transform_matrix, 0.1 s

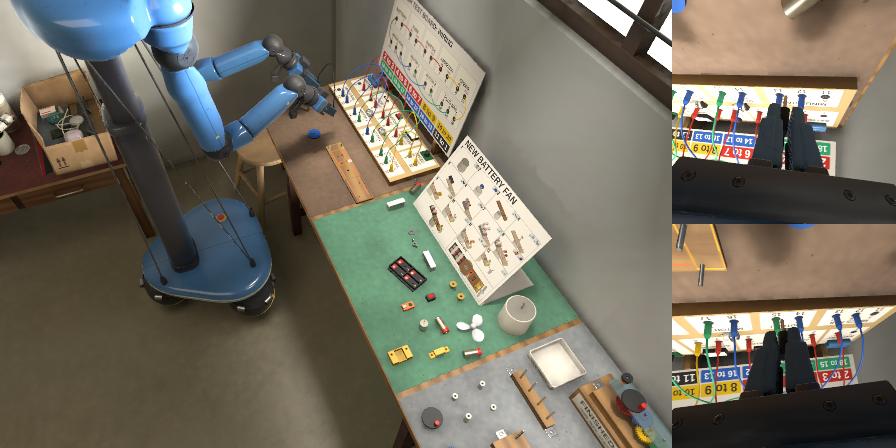R 556 -57 122, 62 16 -77, -25 97 0, 10. L 555 110 122, 62 -18 -77, 28 96 -1, 10. Base. Camera 41 -1405 1339, 22 56 -80, 93 -37 0
right matrix: -0.741 -0.251 0.623 0.556 -0.192 0.968 0.162 -0.057 -0.644 0.000 -0.765 0.122; gripper: 0.010
left matrix: -0.737 0.278 0.616 0.555 0.209 0.961 -0.183 0.110 -0.643 -0.007 -0.766 0.122; gripper: 0.010
base: 0.000 0.000 0.000

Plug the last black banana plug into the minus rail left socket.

right matrix: -0.741 -0.252 0.623 0.556 -0.192 0.968 0.163 -0.058 -0.644 0.001 -0.765 0.122; gripper: 0.000
left matrix: -0.737 0.277 0.616 0.555 0.209 0.961 -0.182 0.109 -0.643 -0.005 -0.766 0.122; gripper: 0.000
base: 0.001 0.028 0.000
